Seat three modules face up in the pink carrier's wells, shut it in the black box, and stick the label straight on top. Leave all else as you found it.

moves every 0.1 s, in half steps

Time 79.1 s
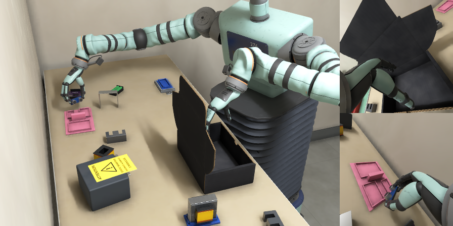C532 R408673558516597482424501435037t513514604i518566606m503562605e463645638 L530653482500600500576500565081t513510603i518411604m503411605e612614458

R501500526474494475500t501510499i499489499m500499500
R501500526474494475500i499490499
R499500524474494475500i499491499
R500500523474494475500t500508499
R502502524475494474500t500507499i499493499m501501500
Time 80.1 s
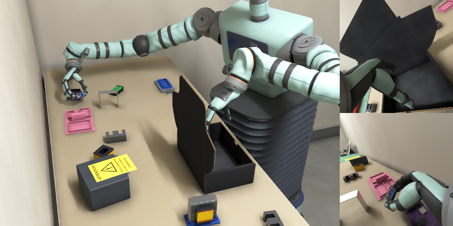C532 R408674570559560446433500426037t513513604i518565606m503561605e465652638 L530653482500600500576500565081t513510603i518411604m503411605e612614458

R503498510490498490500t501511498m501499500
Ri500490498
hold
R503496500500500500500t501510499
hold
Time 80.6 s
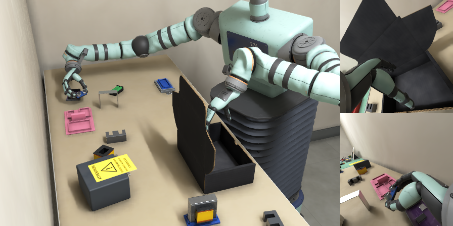C532 R408674571563554444434500425036t513514604i518565605m504561605e465652636 L530653482500600500576500565081t513510603i518411604m503411605e612614458

hold
hold
Rt501509499i499492499
Rm500501500
hold
hold
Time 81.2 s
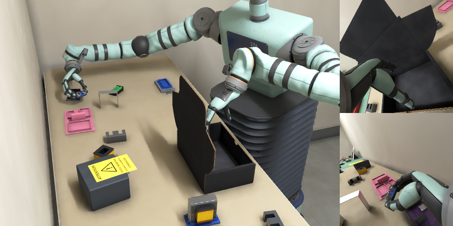C532 R408674571563554444434500425037t513514604i518565606m503561605e465652636 L530653482500600500576500565081t513510603i518411604m503411605e612614458

R504502501498500499500t502508499
R504510501498500496500
R503518500496500495500
R503524500495500496500
R504522501497500498500t501509499
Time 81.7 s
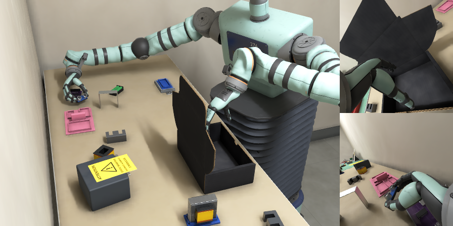C532 R408679570565551443434500425037t513514604i518565606m503561605e465653633 L530653482500600500576500565081t513510603i518411604m503411605e612614458

R504514501
R504506501
R504502501500500500500t501507499i499493499
Rt500502500i500498500
Rt500499500i500501500
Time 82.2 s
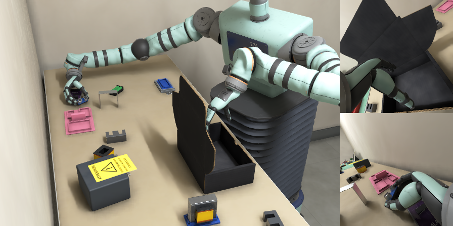C532 R408681571565550443434500425038t513514605i518566606m503562605e465654632 L530653482500600500576500565081t513510603i518411604m503411605e612614458

Rt500498500i500501500m500502500
Rt500498500i500502500m500503500
Rt500497500i500502500m500504500
Rt500495500i500505500m500508500
Rt500494500i499505500m500508500
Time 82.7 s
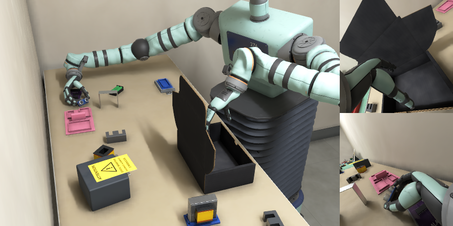C532 R408681570565550443434500425047t513509605i519570606m503568605e465654632 L530653482500600500576500565081t513510603i518411604m503411605e612614458

hold
hold
Rm500502500
hold
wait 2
R503488500
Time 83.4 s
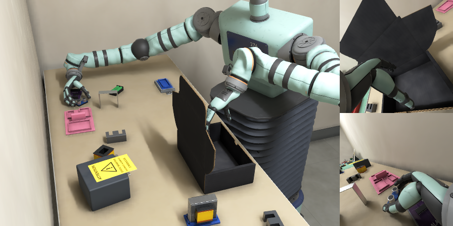C532 R408681570565550443434500425054t513506605i518573606m503573605e465654632 L530653482500600500576500565081t513510603i518411604m503411605e612614458

R503480500t500497500i500503500m500503500
R503468502502496504500t500491500i500509500m500509500
R503460502503494510500t500486499i500511500m500514500
R502460504505490516500
R501466506508484523500i500507499
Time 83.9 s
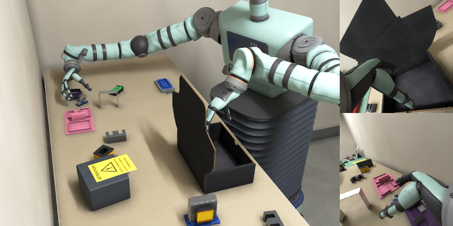C532 R408673571563558448439496421079t513493604i518584606m503586605e464651634 L530653482500600500576500565081t513510603i518411604m503411605e612614458

R500476507508482526500
R501484508510482527500
R500488510511480528500
R498488513511480528500
R496490515511480528500
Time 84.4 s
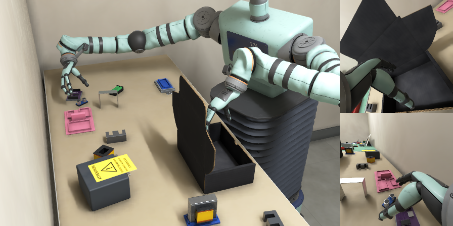C532 R406671575553577466456491411081t513492604i518587605m503587605e462645632 L530653482500600500576500565081t513510603i518411604m503411605e612614458

R496490515508480529500
R497494518508480529500
R495494516511480528500
R495492516511480528500
R495492516510480527500
